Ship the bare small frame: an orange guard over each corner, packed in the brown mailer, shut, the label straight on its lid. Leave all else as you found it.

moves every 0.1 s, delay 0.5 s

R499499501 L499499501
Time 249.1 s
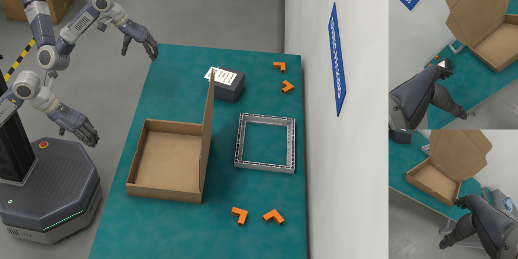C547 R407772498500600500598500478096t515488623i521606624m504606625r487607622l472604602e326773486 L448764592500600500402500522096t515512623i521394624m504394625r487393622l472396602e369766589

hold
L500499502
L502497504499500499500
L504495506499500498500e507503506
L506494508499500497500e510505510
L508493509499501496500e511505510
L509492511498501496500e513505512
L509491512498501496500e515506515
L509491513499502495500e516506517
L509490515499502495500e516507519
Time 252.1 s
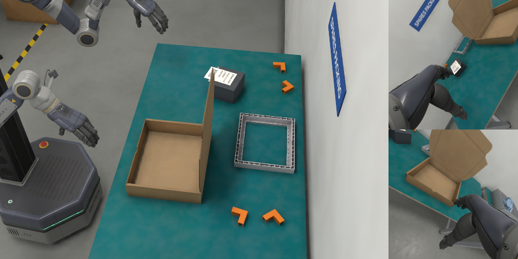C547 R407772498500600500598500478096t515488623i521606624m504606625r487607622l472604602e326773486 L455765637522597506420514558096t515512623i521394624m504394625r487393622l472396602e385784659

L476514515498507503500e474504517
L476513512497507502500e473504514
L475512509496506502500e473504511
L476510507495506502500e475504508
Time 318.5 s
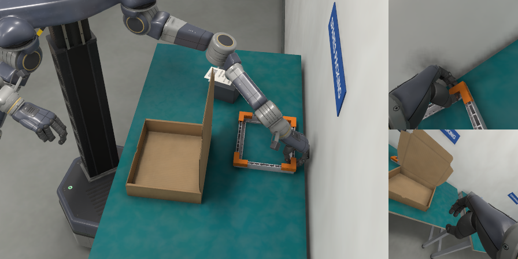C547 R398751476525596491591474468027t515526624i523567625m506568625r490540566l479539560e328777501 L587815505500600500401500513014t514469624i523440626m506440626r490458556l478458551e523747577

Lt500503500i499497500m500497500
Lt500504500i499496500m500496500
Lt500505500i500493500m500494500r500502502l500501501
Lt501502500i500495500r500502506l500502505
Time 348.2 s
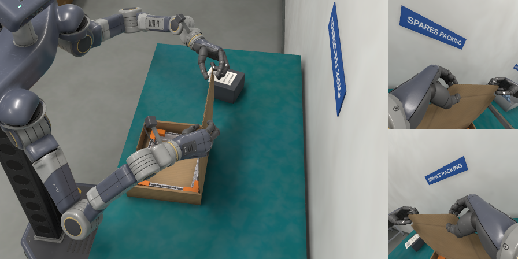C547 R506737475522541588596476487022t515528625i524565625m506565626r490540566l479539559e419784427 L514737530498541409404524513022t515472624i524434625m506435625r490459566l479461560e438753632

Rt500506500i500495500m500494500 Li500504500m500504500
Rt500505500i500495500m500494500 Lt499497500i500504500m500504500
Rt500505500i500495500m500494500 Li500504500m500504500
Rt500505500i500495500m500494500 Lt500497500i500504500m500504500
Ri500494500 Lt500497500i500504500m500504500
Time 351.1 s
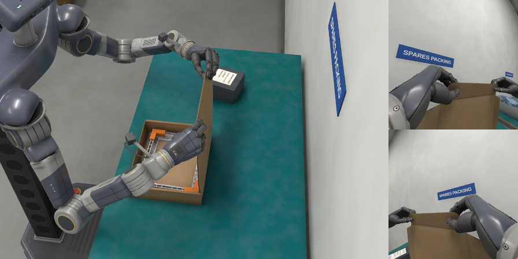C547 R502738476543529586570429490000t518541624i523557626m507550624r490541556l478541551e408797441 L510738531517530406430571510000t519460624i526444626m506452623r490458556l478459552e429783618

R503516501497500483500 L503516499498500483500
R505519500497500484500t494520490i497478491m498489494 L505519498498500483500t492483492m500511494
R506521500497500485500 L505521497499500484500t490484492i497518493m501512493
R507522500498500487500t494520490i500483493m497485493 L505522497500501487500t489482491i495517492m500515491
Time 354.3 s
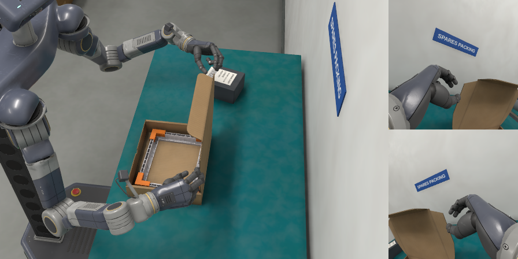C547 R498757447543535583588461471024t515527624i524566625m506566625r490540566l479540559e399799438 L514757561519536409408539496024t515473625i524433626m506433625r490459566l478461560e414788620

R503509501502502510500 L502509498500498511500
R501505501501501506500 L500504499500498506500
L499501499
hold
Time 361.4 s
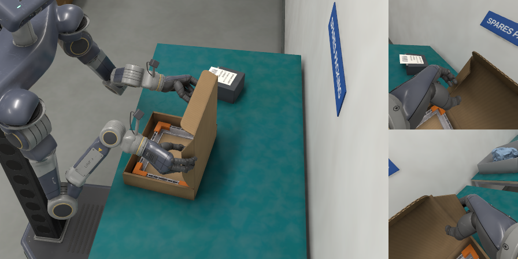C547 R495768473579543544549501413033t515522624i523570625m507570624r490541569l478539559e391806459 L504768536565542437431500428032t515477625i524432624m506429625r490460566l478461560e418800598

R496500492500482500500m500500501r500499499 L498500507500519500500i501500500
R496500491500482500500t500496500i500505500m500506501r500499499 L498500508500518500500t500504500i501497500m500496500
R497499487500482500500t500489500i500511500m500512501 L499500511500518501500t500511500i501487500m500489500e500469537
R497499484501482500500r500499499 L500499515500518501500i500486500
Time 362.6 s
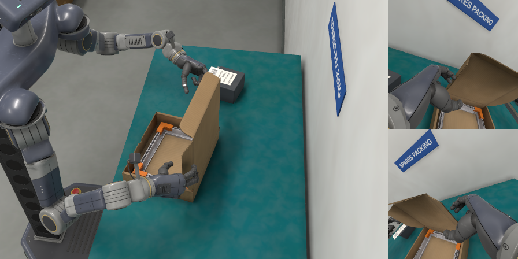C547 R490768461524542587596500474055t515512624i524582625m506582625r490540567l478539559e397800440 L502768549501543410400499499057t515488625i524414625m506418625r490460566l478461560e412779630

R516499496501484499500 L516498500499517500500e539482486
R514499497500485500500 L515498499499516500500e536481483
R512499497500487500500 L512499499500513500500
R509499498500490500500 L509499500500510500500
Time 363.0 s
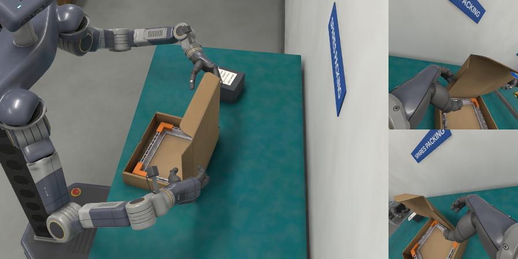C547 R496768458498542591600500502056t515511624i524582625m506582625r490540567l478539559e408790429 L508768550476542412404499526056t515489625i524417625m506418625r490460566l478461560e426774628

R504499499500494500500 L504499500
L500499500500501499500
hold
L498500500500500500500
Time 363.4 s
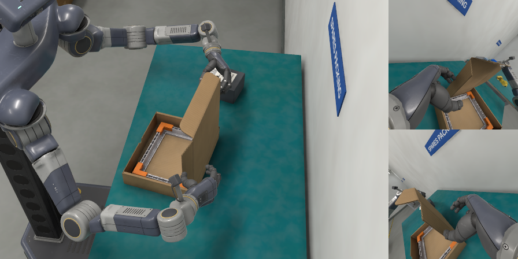C547 R503767456473541587595500530056t515511624i524582625m506582625r490540567l478539559e424775424 L515767550451541423416500553056t515489625i524417625m506418625r490460566l478461560e446764620

R498500500500502500500t500505500i500496500m500496500 L499500500500499501500
R494501499500506500500t500506500i500495500m500495500 L496501500500494500500t500495500i500503500m500502500r500500499l501500499
R488500497499510500500i500495500m500495500 L492501501501488500500t500498500r501500500l501500500
R483499497499514500500t500504500i500495500m500496500 L489499501501484500500t500495500m500503500r500500499l501500499
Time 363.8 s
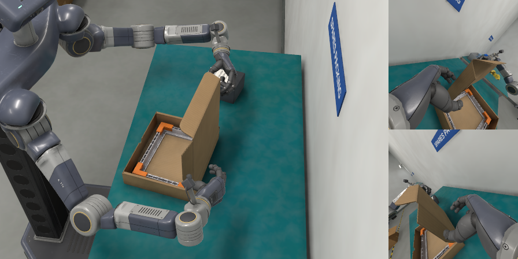C547 R505767456466540585593499537056t515511624i524582625m506582625r490540567l478539559e428772424 L517767550446541426419501559056t515489625i524417625m506418625r490460566l478461560e449762618

R481499497500516500500t500503500i500498500r500500499 L488499500500482500500t500501500m500501500r500500501l500500501
R482500496500517500500t500510499i499495500m500495499r500500497l501500498 L488500500500482500500e468513515
R483500496500517500500t500501500i500499500m500499500r500500499l501500500 L489500500501482500500m500499500
R483500497500517501500t500507499i500495499m500496499r500500499l501500499 L490500499501481500500
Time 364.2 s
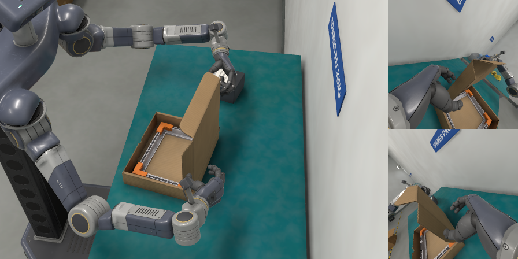C547 R504768456470541586594499533049t515514624i524579625m506579625r490540567l478539559e425774424 L517768550449541424417501556055t515488625i524418625m506418625r490460566l478461560e447764619

R483500497500516501500t500496500i500501500m500501500r500500501l500500501 L490500498500481500500t500496500i500504500m500504500
R484500499499516500500 L493499497500482500500t500488500i500512500m500512500l500500499
R487500500499516500500t500501501i500498501m500497501 L497500496500482500500t500488500i500512500
R490499502500516500500i500496500 L500500495500482500500t500496500i500502500m500501500r500500499
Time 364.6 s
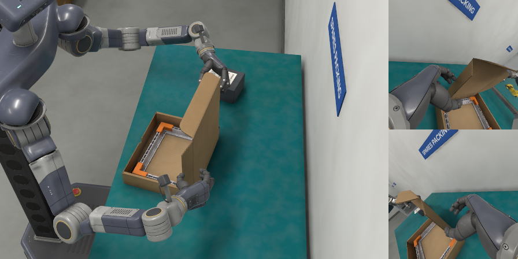C547 R498768454491542591600500510040t515520624i524574625m506574625r490540566l478539559e412786426 L513768550470542414405500533050t515486625i524420625m506420625r490460566l479461560e433771626

R492499504500517500500i500495500m500495500 L500500494500482500500t501487497i499506499m500505498r500500497l500499498
R493500505500517500500t500505500i500496500m500496500 L499500494500482500500t500498500i500502500m500502500r500500499l501500500
R493500505500516500500t500506499i500497500m500497499 L500499494500481500500t501491498i499507499m500507499r500500498l501500499
R495500506500516500500t499503500m500498500 L502499494500481500500t500502501i500501500m500501501r500500502l500500501
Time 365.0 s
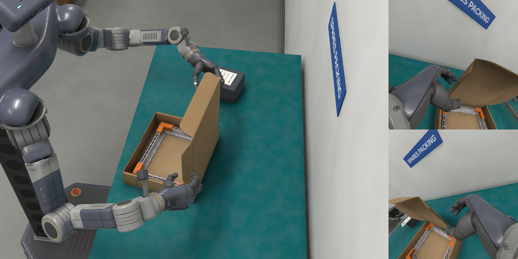C547 R491768453515542589599501484037t515521624i523573625m506573625r490540566l479539559e400796433 L510768549496542410400500504043t515483625i524424625m506424625r490460566l479461560e421774631

R497500508500516500500t500505499i500497499m500497499 L505499493500481500500t500497500i500502500m500501500r500500501
R503499513500514500500t500499500i500499500m501500500 L507500493500482500500t500492498i500504499m500503499r500499499l500499499e514520469
R509499517500511500500 L507500493501483500500t500502500i500499500m500500501r500500501l500500501
R509499517500508500500i500501500 L506499494501485500500r500500501
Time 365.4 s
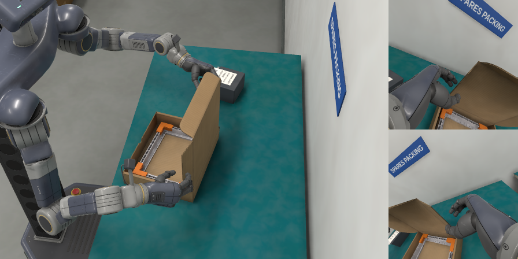C547 R489768454537542583591501458029t516525625i523568625m506568625r490540566l478539559e393802443 L511768546521542412403500477023t515470623i523433625m506432624r490460565l479461558e417776630

R507499513500505499500i500501500 L504499495500488500500m500498501
R503499507500503499500 L501499497500493499500
R500500503
L499499500500500500500
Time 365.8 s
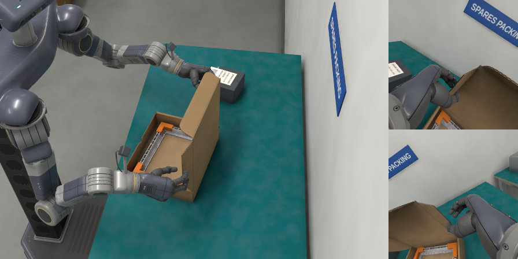C547 R490768458557542570577501436021t515529624i524565625m506566625r490540566l478539559e389805454 L515768543547542423415500448015t515466623i523437625m506435624r490459565l479460558e422790615

R499500500
hold
hold
hold
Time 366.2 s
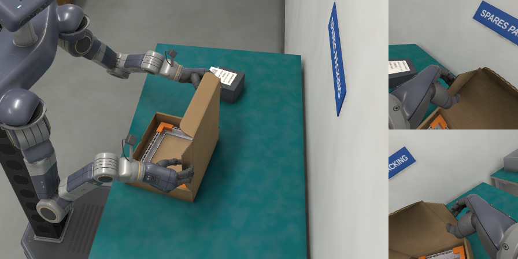C547 R493768463562542566573500431024t515527624i524566625m507566625r490540566l478539559e390806455 L517768541558543430423500436023t515472624i523434625m506434625r490460566l478461560e425792609

Rt500504500i500496500m500496500 Lt500496501i500503501m500505500
hold
Rt500504500i500495500m500495500 Lt500496500i500504500m500505500
Rt500503500i500495500m500495500 Lt500495500i500506500m500505500
Rt500503500i500495500m500495500 Lt500495500i500506500m500505500
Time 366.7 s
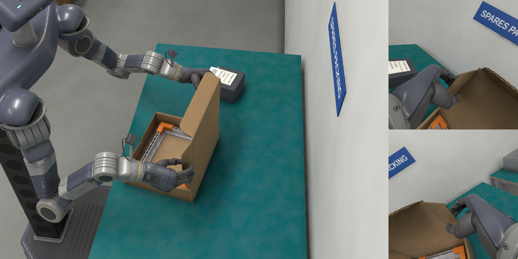C547 R493768463562542566572500431024t515527624i524566625m507566625r490540566l478539559e389806455 L517768541558543430423500436023t515472624i523434625m506433625r490460566l478461560e425792609

Rt500503500i500495500m500495500 Li500506500m500505500
Rt499503500i500495500m500495500 Lt500495500i500507500m500505500
Rt499503500i500495500m500495500 Lt500495500i500506500m500505500
Rt500504500i500495500m500495500 L499500500t500495500m500505500
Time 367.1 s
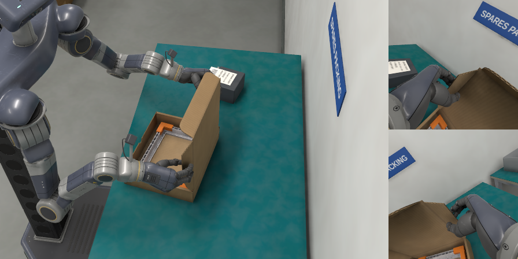C547 R493768463562542566572500431016t515531624i524562625m507562625r490540566l478539559e389806455 L517768541558543430423500436015t515468625i523437626m506439625r490460566l478461560e425792609

Rt500504500i500495500m499500500 Li500504499m500501500
Rt500504501 Lt501489496i498508497m500505497r500500498l501500499
Rt500501500i500498499m499498499 Lt502478490i497512495m499509494r500500497l501500497
Rt501510496i498494497m500493497r500500499l501500499 Lt503472486i496516493m499513492
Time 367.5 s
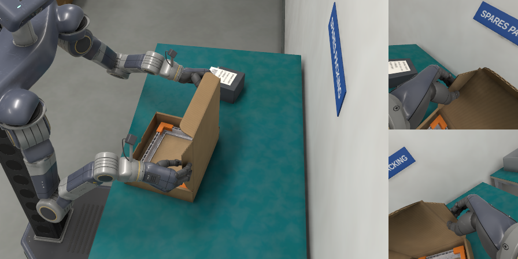C547 R493768463562542566572500431006t515535624i524556626m507556625r490540566l478539559e389806455 L517768541558543430423500436003t515463625i524444626m506445626r490460566l478461560e425792609

Rt503521491i497489495m499488495r500500497l500500497 Lr500500497l501500497
Rt504527487i496486494m499487494l501500497 Lt503473487i496516493m499513493r500500497l501500497
Rm499488494r500500497 Li495516493
R502499500500498500500m500487493r500500497l501501498e502498491 L497499500500499500500r500500497l500500498
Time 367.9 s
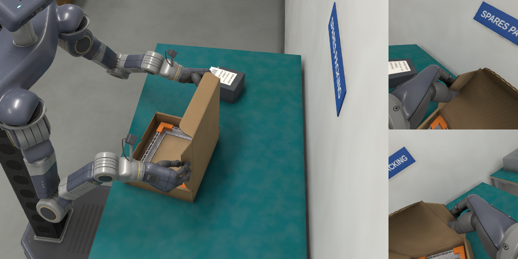C547 R493768463563542566572500431001t515538625i524552626m506555625r490540566l478539559e389806455 L517768542558543430423500436000t516460625i524446626m506447625r490460565l479461559e425792609

R507500499500496500500t504526488l501501498 L495499501500496500500r500500497l500500498
R511500498500494500500r500500497l500500498 L493499501500494500500
R514500498500493500500r500501497l500500498 L492500501500493500500r500499498l500499498
R515501498500493500500 L492500501500493500500
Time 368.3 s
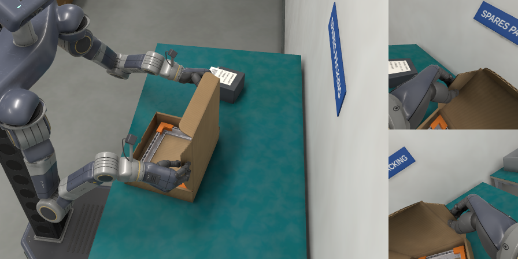C547 R493768463562542566572500431000t515539624i524551625m505552625r490540563l479540556e389806455 L517768542558543431423500436000t516459624i525447626m507447625r490460561l480461555e425792609

R515501499500493500500r500501497l500501498 L493500501500493500500
R514501500500494500500 L493500501500494500500r499499499l500499499e502502496
R512501500500495500500 L494500501500495500500
R506500502500499500500i496486494m502489494r500501499l500501499 L495500501500496500500
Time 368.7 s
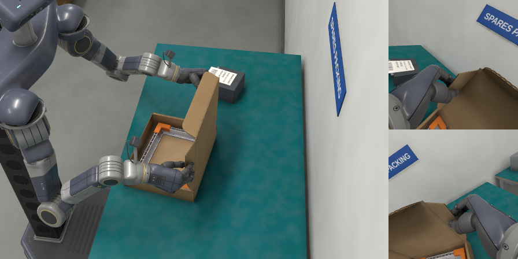C547 R496767463558542570577500436000t514539624i523551625m503551625r490540560l479540554e392804450 L515768543563543435428500431000t515459624i523447626m506447625r491460559l479461553e425793607

R500500504500506500500 L497500500i496518492m499512494r500499499l500499499
R495501506500512500500
R493500508500515500500t502526488i499485493m497489494r500501499 L499500499
R493500509500517500500 L499499498
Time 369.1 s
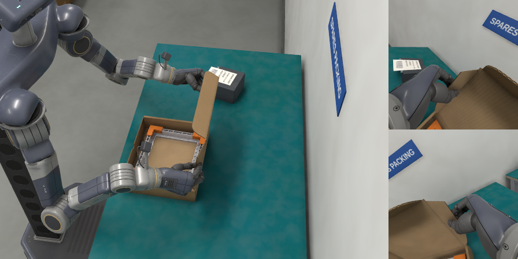C547 R502768462550542576583500445000t515539624i524551626m503551624r490541557l478541552e397801443 L513768544569543441435500424000t516459624i523446626m506448625r490459557l479459552e425795604

R493500511500517500500
R493500513501516500500i494487494m499488493r499501500
R494500514501516500500 L498498496
R495500515500516500500
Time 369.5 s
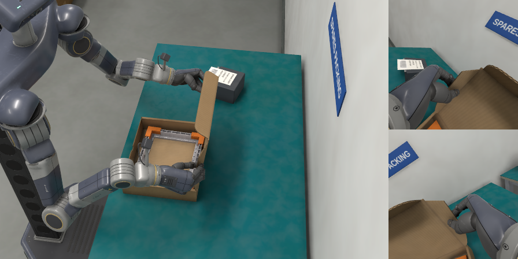C547 R503768462558542569576500436000t516539624i521551626m509551625r490542557l478542551e397802445 L512768544570543443437500422000t517460624i528447626m508448624r490458556l478458551e425795603

R496500516500515499500
R496500516500512499500t502524489i495485493m496486493 L498499494
R497500515501510500500
R498500513501506500500
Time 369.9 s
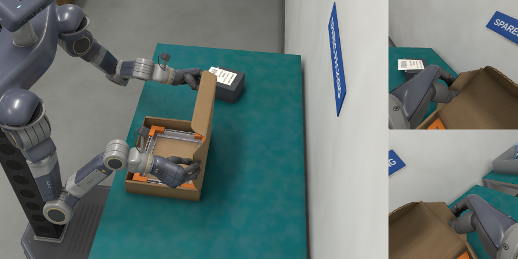C547 R500768465574543552557501418000t516540624i526551626m508552625r490543556l478542551e395805453 L512768545571543444438500422000t518460624i528447626m509448625r490458556l478458551e425795603

R500501509500502500500
hold
hold
R500501509501500500500t503523489i496483492 L498499493500501499500
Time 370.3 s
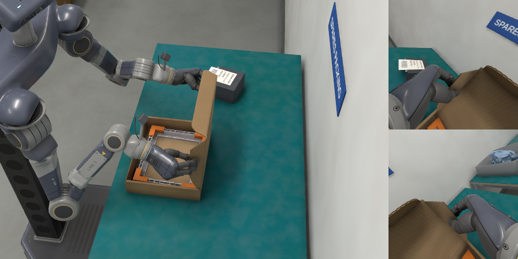C547 R499768468584543534537500407000t515541623i524553626m507553625r489543556l478542551e396805456 L512768545571543444439500421000t518460624i528447626m509448625r490458556l478458551e425795603

R499501512501502500500 L498499492500500499500t502472487i491518492r500499499
R499501513500503500500 L498499492500500499500
R500501512500504500500 L497499492500500499500
R500500512501503500500 L497499492500500500500
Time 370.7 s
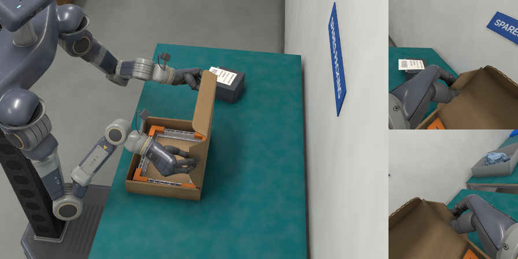C547 R499767469586543529532500405000t515541623i524553626m505553625r489543556l478542551e399804457 L512768545571543444439499421000t518460624i528447626m509448625r490458556l478458551e425795603

R499500512501502500500t502519492i498486494m500490495e510497498 L498499493500500500500
R499500511t501507498i500495499m500496499 L498499493
R499500512t500499500i500501500m500501500
R499500512t500498500i499501500m500502500 L498500493
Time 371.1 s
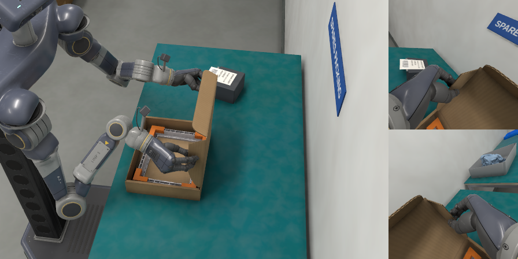C547 R499767471587543524527500404000t515540623i522554626m505552625r489543556l478542551e401804457 L512768544573542446441500419000t517459624i524446626m509447625r490457556l478458551e426795602

R499501511t499497500i500503500m500502499
R499501509t499496499i499502499m500501498 L498500493
R499501508t499496500i499503499m500501498r500499502l500499501 L498500492500501500500
R500500508t499491500i499508498m501508498r500500504l501498505
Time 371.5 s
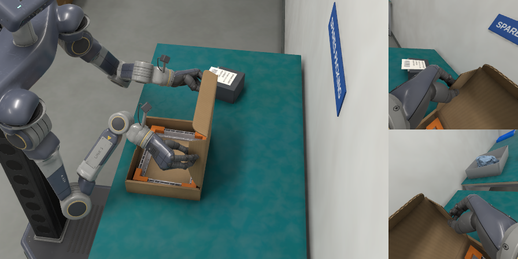C547 R498767473588542520521500402000t516539624i523556627m505553626r489543556l478542551e405803456 L512768544574543448443500418000t517459624i524445627m509447625r490457556l478458551e428795601

R500500509t500493501i500503497m501508498r500499504l500499503
R501500510i501500496r501497504l501499506
R501500510m502502498r501498504l501499504 L498500495
R501499509i501492497m502499499 L498500495499501500500
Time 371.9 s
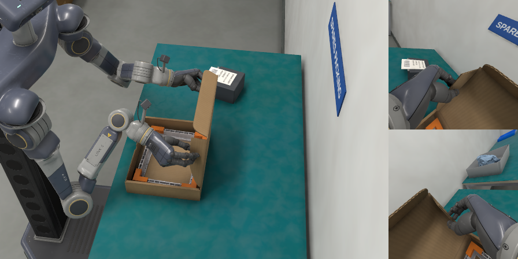C547 R498767476588542520522500403014t515535624i523565628m505561626r489543556l478542551e406803457 L512768544574543449443500418000t517459624i523446627m509447625r490457556l478458551e428795600

R500499509i500488498r500500502 L497500494
R500499508i500485498m500496500r500500502l500500501 L497499494500501500500
R500499505i499484498m499497501l500500501 L498499495
Ri499485498r500500502
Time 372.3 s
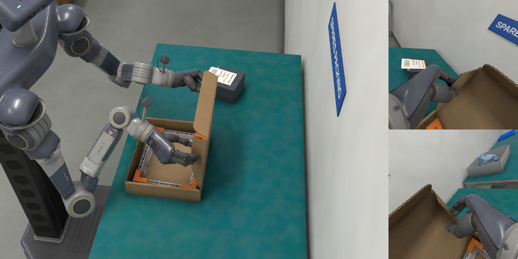C547 R499768479588543520522501402031t515528624i524576625m506571625r490540562l478540557e408802457 L512768543574543449443500418000t517459624i523446627m509447625r490457556l478458551e428795600

Ri499490499
hold
Ri499496500
Ri500500501
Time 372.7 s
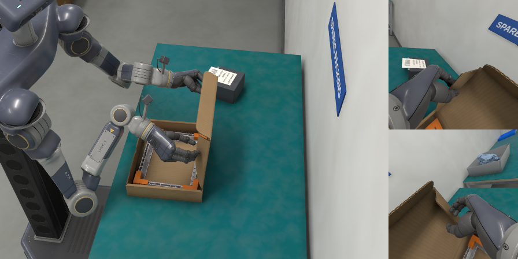C547 R499767481588543521523501403027t515527625i524570624m507568624r491540564l479539559e409802458 L512768543575543449443500418000t517459624i523446626m509447625r490457556l478458551e429795600

Ri500506502m500500501
Ri501507502
Li496517492
R497500499t500495500i500508500m500505500 Lt502482493i498512496m497509496
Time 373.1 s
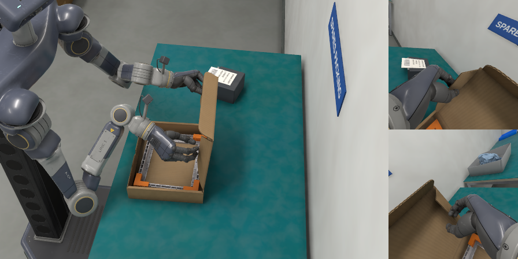C547 R499767482588543521523501403020t515528625i523559623m506567625r491540566l479539559e409802458 L512768542574543448443500418000t517459624i523446626m509448625r490457556l478458551e429795600

R491500498i500506500m500506500 L498500500t500496499i501503499m499502499
R485499495500498500500m500505500 L496500500t500501500i503499500m501499500
R483500491500494500500t500493500i500507500m500506500 L496499500500499500500t500502500i501497500m501497500
R484500488500490500500 L497499499t500503500i500496500m501496500
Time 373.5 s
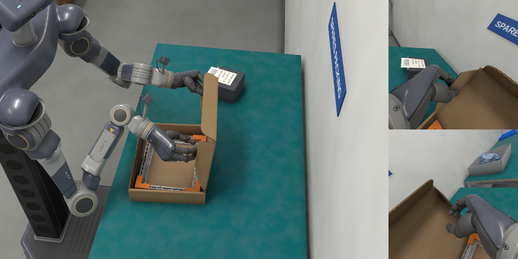C547 R499767482588543521523501403023t515528625i524564625m506567625r491540566l479539559e409802458 L512768542574543448443500418000t517459624i523446626m509448625r490457556l478458551e429795600

R488499486500486500500 L497499500500499500500t500504500i500493500m501494500r500501501l500500501
R492499486500484500500 L496500501500500500500t499504500m500495500r500501502l500501501
R493499485500484500500 L493500503500503500500t499512499i500490500m499489500r500502506l501502505
R493498485500484499500 L491500504500508500500t499519500i501481500m499486500r500501504l500501503e483503510
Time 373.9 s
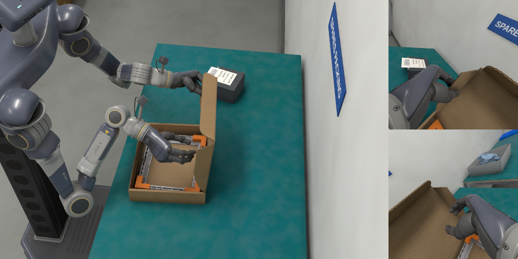C547 R494768480587543525528501404035t515522625i524572625m506573626r491540566l479539559e402804458 L511768542574543449443500418001t517462625i523445626m509446625r490457556l478458551e428795599

R494498486500484499500 L490499505500513500500t499519500i501484500m499483500l501502504e476503516
R494499487500483500500 L490499506500517500500t499513500i501487499m498486500r500500502l500501504e471502519
R494500487500483500500 L490499506500518500500e472498522
R496499487500483500500t500495500i500504500m500505500 L492499506500518500500t500499499i500500499m499500500r500500502l500500503e477492526
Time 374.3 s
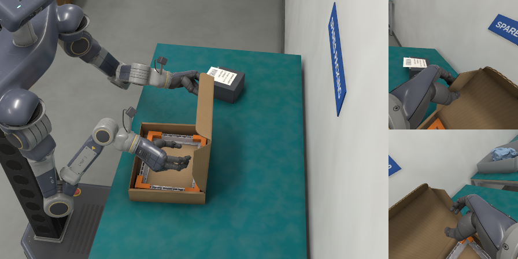C547 R490768475580543542546501411044t515518625i524576625m506576625r491540566l479539559e390806461 L510768542574543448443500418011t516466625i523440626m509440625r490458557l478459552e428795599

R499499487500483500500t500494500i500506500m500506500 L494499506500519500500t500503500i500497500m500497500r500500502e483486530
R502500486500483500500 L496500506500519500500e487480534
R505500486500483500500e513494470 L496499506500518500500r500500502e491474536
R507500487500483500500 L496499506500518500500r500500502e493468537
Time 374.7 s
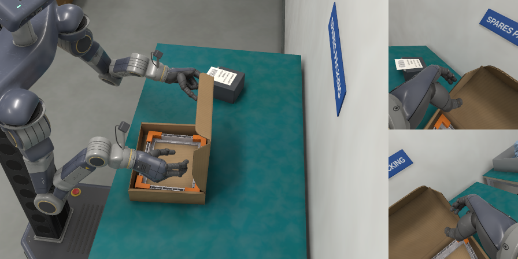C547 R487767468565542563569501428044t515518625i524576625m506576625r491540566l479539559e385807463 L505768544559543432425500434050t515486625i524421626m507420625r490459562l478461558e415796608

R507500486500483500500 L496500505499519500500
R507500486500484500500 L497500505499519501500r500501501
R508500487501484500500 L500500504500518501500
R510500489501484500500 L505499504500518501500
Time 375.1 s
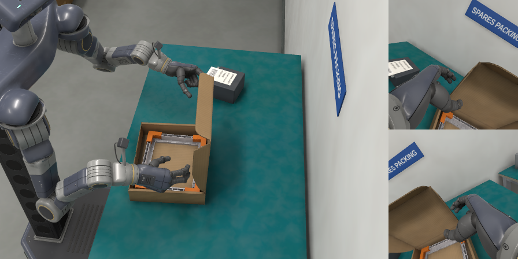C547 R487767463547543577585501448055t515512625i524582625m506582625r491540566l479539559e391805452 L502768547538543418409500458055t515488625i524418626m507418625r490459564l478461559e409788622

R514500492501484500500 L510499503499518501500
R518500497501484501500 L514498502498519501500
R520500500501484502500 L515499501498519502500
R521500501501484502500 L515499500499518502500
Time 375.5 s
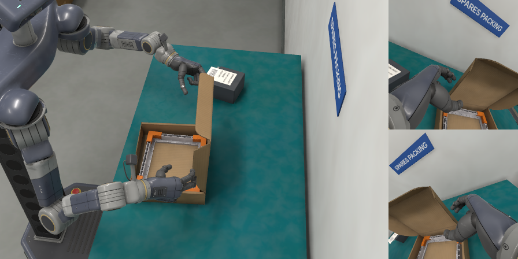C547 R490767457526542587596501471055t515512625i524582625m506582625r491540566l479539559e397800439 L501768549513543411401500485056t515489625i524418626m507418625r490460566l478461559e409771636

R521500501501484501500 L515499501499518501500
R520500502501484501500 L515500501499518501500
R519500502501485502500 L515500501499517501500
R517500502501487502500 L514499501499516501500
